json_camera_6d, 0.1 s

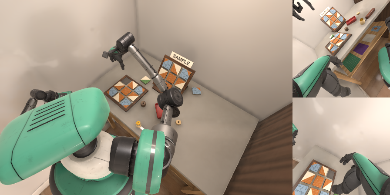R -161 -195 832, 4 54 84, -66 -62 42, 75, tips 15 2 124, 24 92 126, 7 91 126, -10 40 66, -22 39 59. L -450 55 925, 2 53 84, -87 42 -25, 74, tips 15 -2 124, 24 -91 126, 7 -92 126, -10 -40 66, -21 -39 59. Base. Camera 890, -1 -53 -85
{"right": {"position": [-0.161, -0.195, 0.832], "rotation": [-0.748, 0.576, -0.330, -0.663, -0.617, 0.425], "gripper": 0.075, "thumb": [0.015, 0.002, 0.124], "index": [0.024, 0.092, 0.126], "middle": [0.007, 0.091, 0.126], "ring": [-0.010, 0.040, 0.066], "little": [-0.022, 0.039, 0.059]}, "left": {"position": [-0.450, 0.055, 0.925], "rotation": [0.491, 0.731, -0.473, -0.871, 0.424, -0.250], "gripper": 0.074, "thumb": [0.015, -0.002, 0.124], "index": [0.024, -0.091, 0.126], "middle": [0.007, -0.092, 0.126], "ring": [-0.010, -0.040, 0.066], "little": [-0.021, -0.039, 0.059]}, "base": [0.000, 0.000, 0.000]}

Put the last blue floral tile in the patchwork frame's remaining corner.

{"right": {"position": [-0.118, -0.163, 0.810], "rotation": [-0.818, 0.501, -0.282, -0.573, -0.676, 0.462], "gripper": 0.075, "thumb": [0.015, 0.001, 0.124], "index": [0.024, 0.092, 0.126], "middle": [0.007, 0.091, 0.126], "ring": [-0.010, 0.040, 0.065], "little": [-0.021, 0.039, 0.059]}, "left": {"position": [-0.450, 0.055, 0.925], "rotation": [0.492, 0.732, -0.472, -0.871, 0.423, -0.250], "gripper": 0.074, "thumb": [0.015, -0.002, 0.124], "index": [0.024, -0.091, 0.126], "middle": [0.007, -0.092, 0.126], "ring": [-0.010, -0.040, 0.066], "little": [-0.021, -0.040, 0.059]}, "base": [0.000, 0.000, 0.000]}
